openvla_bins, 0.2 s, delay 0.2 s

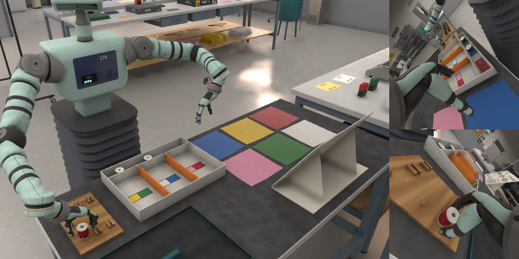R -366 323 1070, 1 86 50, 76 -33 56, 54, tips 13 6 104, 18 73 105, 4 73 105. L 44 -57 1466, 0 87 49, 60 -40 70, 81, tips 13 10 103, 18 -89 104, 3 -90 105. Base. Camera 856, 0 -87 -50

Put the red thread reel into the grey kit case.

128 128 129 128 128 128 173 128 128 128 128 128 128 128 128 128 128 128 128 128 128 128 255 128 128 128 128 128 128 128 128 128 128 128 128
